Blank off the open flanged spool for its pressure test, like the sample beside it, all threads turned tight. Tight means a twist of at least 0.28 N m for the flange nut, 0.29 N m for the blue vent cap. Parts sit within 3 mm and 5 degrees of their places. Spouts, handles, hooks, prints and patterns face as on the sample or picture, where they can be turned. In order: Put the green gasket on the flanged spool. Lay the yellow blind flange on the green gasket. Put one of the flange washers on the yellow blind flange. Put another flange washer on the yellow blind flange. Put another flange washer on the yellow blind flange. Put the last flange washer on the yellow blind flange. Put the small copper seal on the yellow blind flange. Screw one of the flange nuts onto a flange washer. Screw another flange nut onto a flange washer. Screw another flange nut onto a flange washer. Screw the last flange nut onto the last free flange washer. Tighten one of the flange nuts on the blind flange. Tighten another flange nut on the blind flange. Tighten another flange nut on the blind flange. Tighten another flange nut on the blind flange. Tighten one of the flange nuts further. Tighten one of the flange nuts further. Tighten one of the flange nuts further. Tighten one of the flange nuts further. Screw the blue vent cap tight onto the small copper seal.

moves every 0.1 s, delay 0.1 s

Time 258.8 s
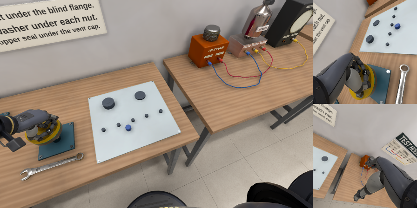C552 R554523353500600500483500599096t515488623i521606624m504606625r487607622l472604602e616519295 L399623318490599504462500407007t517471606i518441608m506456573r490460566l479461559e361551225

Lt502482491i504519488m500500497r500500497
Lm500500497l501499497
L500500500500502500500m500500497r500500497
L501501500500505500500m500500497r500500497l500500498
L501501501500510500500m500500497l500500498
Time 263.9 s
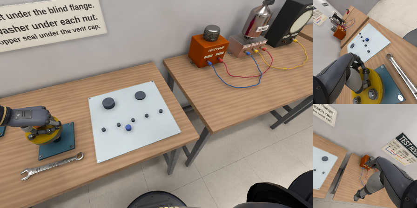C552 R554523353500600500483500599096t515488623i521606624m504606625r487607622l472604602e616519295 L400623318496599510408500461007t519469607i519440609m506454563r490457556l478458551e361552234

hold
hold
hold
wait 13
L501501501500504500500
L501501501500507500500
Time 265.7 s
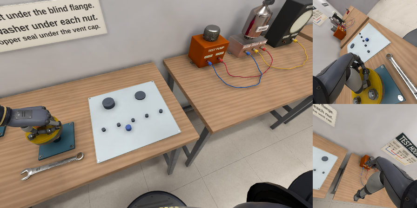C552 R554523353500600500483500599096t515488623i521606624m504606625r487607622l472604602e616519295 L400623318496599510408500461007t518469607i519440609m506454563r490457556l478458551e361552234

L501501501500508500500
L501501501500508500500
hold
L501501500499502500500
hold
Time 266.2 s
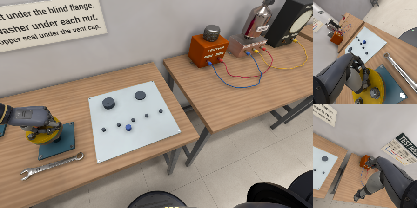C552 R554523353500600500483500599096t515488623i521606624m504606625r487607622l472604602e616519295 L400623318497599510404500471007t518469607i519440609m506454563r490457556l478458551e361553236

L501501501500501500500
hold
hold
hold
hold
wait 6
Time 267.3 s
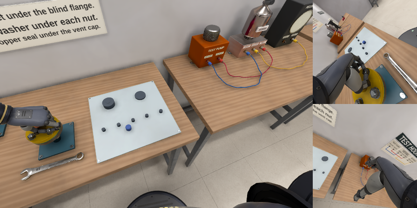C552 R554523353500600500483500599096t515488623i521606624m504606625r487607622l472604602e616519295 L400623318497599510404500472007t518469607i519440609m506454563r490457556l478458551e361553236

hold
hold
hold
hold
hold
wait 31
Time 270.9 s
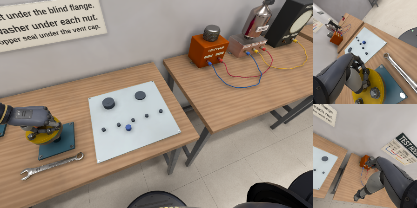C552 R554523353500600500483500599096t515488623i521606624m504606625r487607622l472604602e616519295 L400623318497599510404500472007t518469607i519440609m506454563r490457556l478458551e361553236

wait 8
Lt498489494i502514491
Lt499497499i500504499
Lt500501500i500499500
Lt500503500i500497500
Lt500504501i500496500
L500500500t499505501i499493500m500500501r500500501l500500501
Lt499505500i499495499m500501505r500502503l500501503
Lt499501499i498497499m500502507r500502506l501503504
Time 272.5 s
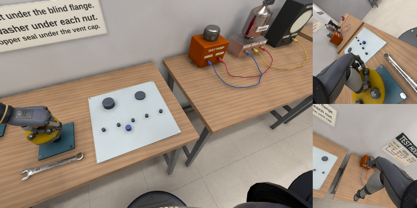C552 R554523353500600500483500599096t515488623i521606624m504606625r487607622l472604602e616519295 L400623318498599510404500473013t518473608i519435609m506454563r490457556l478458551e361553236

Lt500498498i499500499m500502508r500501504l501502505
Lm500500506r500500502l500501503
L500498500m500500504r500500502l500500502
L500495500l500500502
L500491500500502500500m500500501r500500502
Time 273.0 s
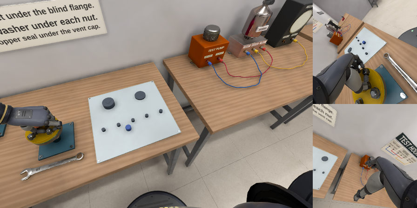C552 R554523353500600500483500599096t515488623i521606624m504606625r487607622l472604602e616519295 L400623318497599510404500472014t517473606i517433608m506456573r490459562l478461556e361553236

L500488500499508500500r500500502l501500502
L500488500499513500500r500500502
L500490501498516500500e501496515
L500492501498517500500r500501501l500500501e501494518
L500493500498518500500r500501501e503498518
